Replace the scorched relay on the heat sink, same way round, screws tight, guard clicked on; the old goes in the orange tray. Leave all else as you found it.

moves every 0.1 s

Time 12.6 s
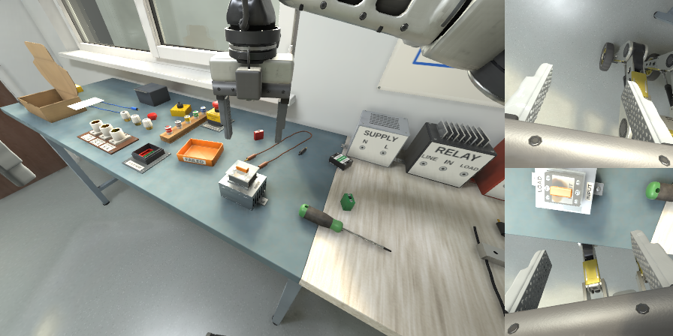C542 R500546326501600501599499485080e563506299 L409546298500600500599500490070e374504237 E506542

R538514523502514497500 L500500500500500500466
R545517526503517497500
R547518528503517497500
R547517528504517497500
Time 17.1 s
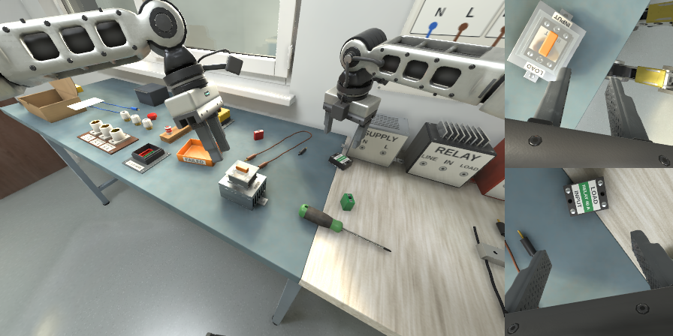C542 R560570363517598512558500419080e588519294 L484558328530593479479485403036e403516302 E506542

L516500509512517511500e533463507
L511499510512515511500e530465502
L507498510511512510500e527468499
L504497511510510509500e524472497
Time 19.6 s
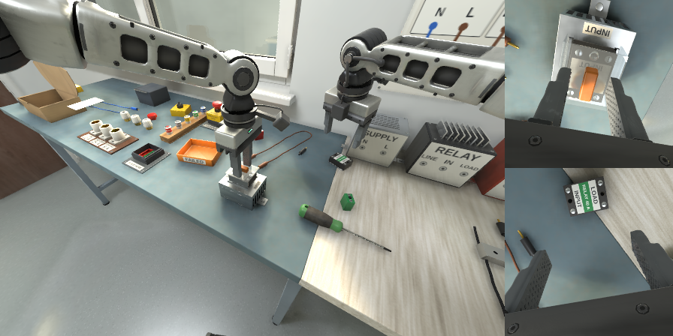C542 R560570363517598512558500419080e588519294 L492576337500600500451500413022e429500307 E506542

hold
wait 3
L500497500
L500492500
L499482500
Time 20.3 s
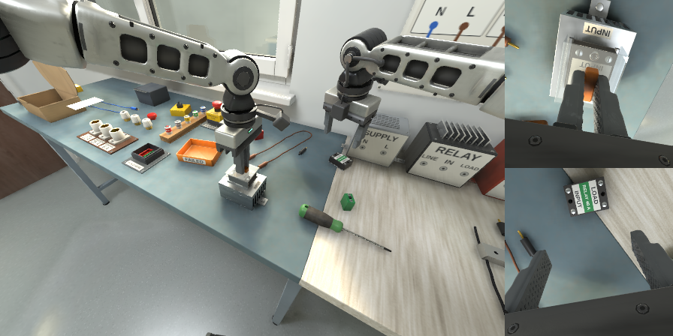C542 R560570362517598512558499419080e588519294 L492576336500600499451500413011e429500307 E506542

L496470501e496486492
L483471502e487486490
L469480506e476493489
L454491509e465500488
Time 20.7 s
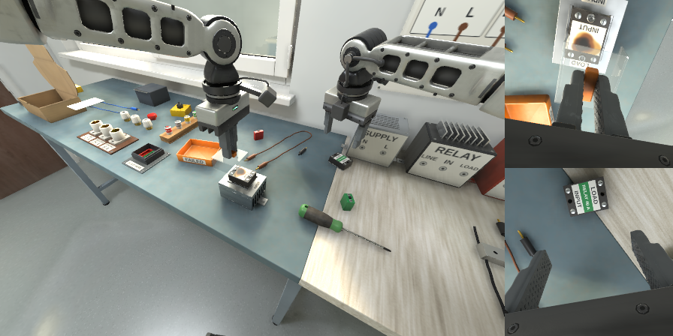C542 R560570363517598512558500419080e588519294 L482564339501600500451500413012e423495303 E506542

L445501511e460506487
L446516511
L453530509
L463541507500500501500
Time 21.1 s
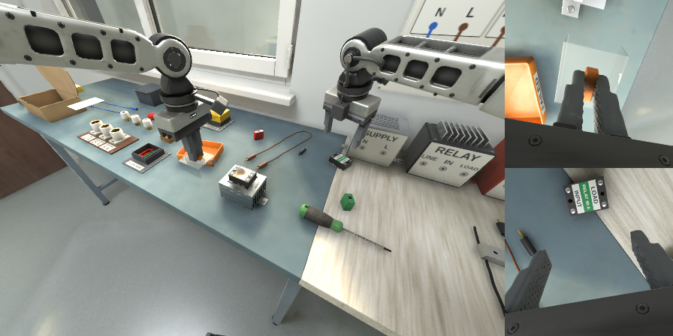C542 R560570363517598512558500419080e588519294 L461573343501600499451500413011e407501299 E506542

L473544506e483527501
L484539503
L492530501
L497520500
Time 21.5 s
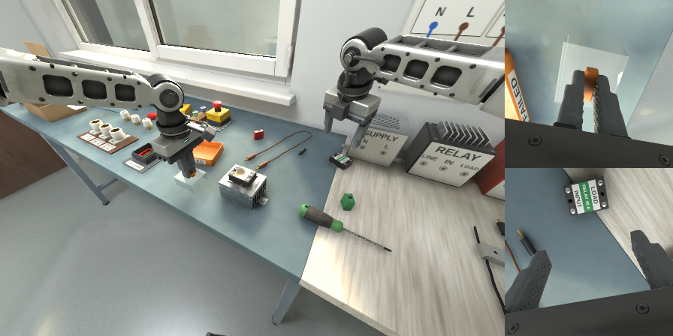C542 R560570363517598512558500419080e588519294 L455588344500600500451500413011e402510299 E506542

L500512500500500500516
L500505501
hold
hold
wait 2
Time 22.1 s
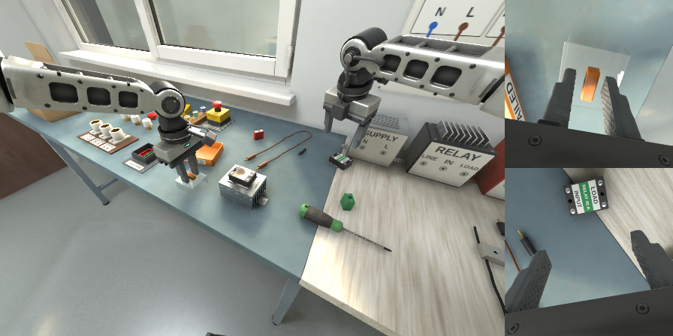C542 R560570363517598512558500419080e588519294 L454590344500600500451500413027e402512300 E506542

R503506502
R507513504
R513524508
R518533511500501500500
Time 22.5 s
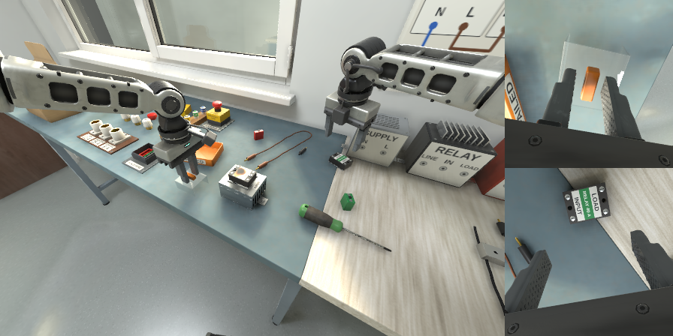C542 R563575365517598512558500419080e588522295 L454590344500600500451500413027e402512300 E506542

R519538511
R517537510
R511532506
R505526503
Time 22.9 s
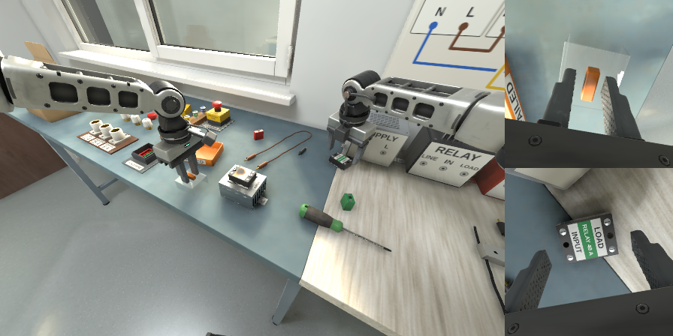C542 R570590368517598511558499418080e588530296 L454590344500600500451500413027e402512300 E506542

R502517501
R501510501
hold
R500502500
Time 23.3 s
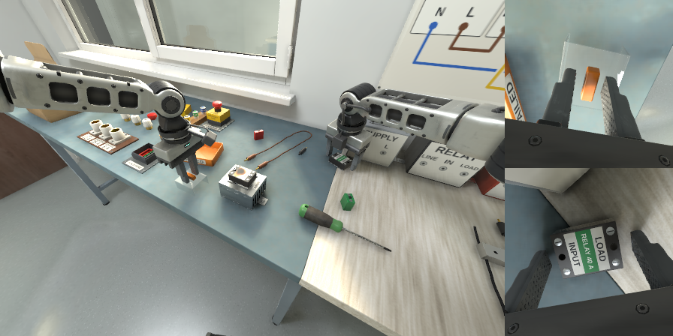C542 R570596369517598512558499418080e587532296 L454590344500600500451500413027e402512300 E506542

hold
R500500500500500500460
R500499500500500500460
R500499500500500500460
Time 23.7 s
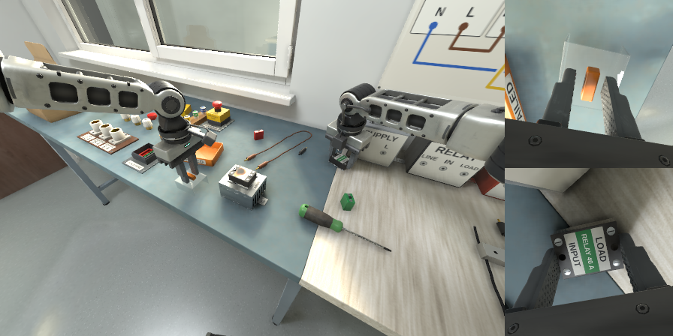C542 R570596369517598512558499418057e587532296 L454590344500600500451500413027e402512300 E506542

R500499500501500500490
R500500500501501500490
R500500500500501500490
hold
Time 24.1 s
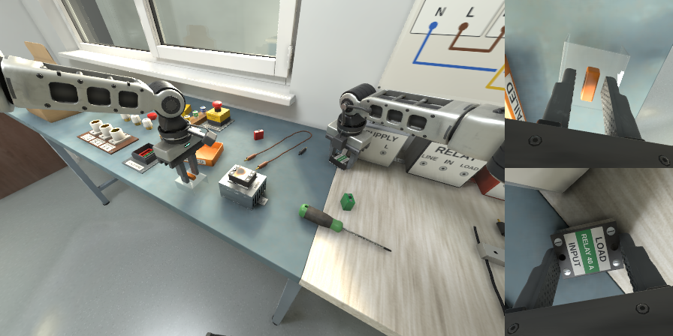C542 R570596369517598512557500418057e587532296 L454590344500600500451500413027e402512300 E506542

hold
hold
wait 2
R500493500 L500494500500499500500
R499485499500501500500 L501488499500496500531
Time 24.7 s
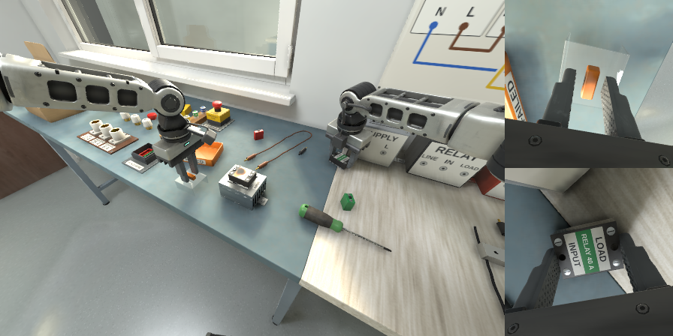C542 R570594369517598512557500418057e587532296 L454589344500600500452500412027e402511300 E506542

R497474498501508502500 L502482499501486500500
R493467495501518504500 L503479499500474500500
R487463492501532506500 L504480499500461500500e504485497
R480466488501544508500 L505483499500451500500e506484498
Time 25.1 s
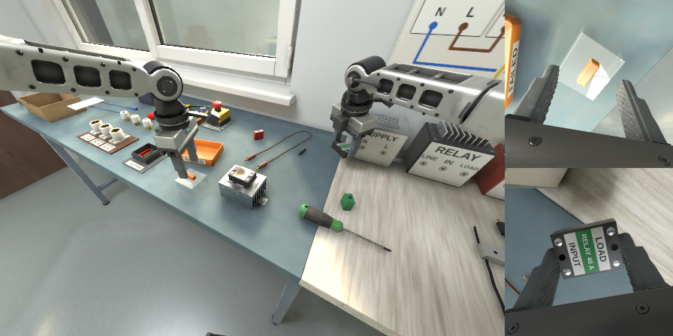C542 R566580366514599508525504403057e588526296 L456581344500600500495500400058e403507298 E506542

R474474485500550508500 L506486498500447500500e503493499
R470484482499553507500e496490501 L506486498499446500500e501497499
R466493479499554506500e496493501 L505487498499445500500e503493499
R463497477498553505500 L506486498500445500500e506487498
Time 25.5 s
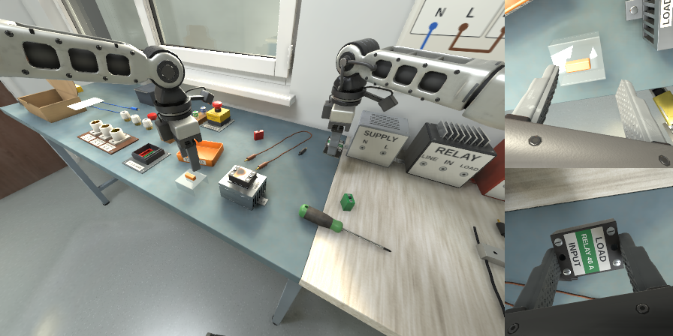C542 R553575358506600499450502414057e586522296 L458575343500600500569500427058e404504298 E506542

R462500476496553504500 L506486498500445500500e507486497
R461500477495554503500 L507487498500445500500e504493499
R462502477495554502500 L508489497500445500500e504496500
R464505478494554501500 L510491497500446500500e507492500
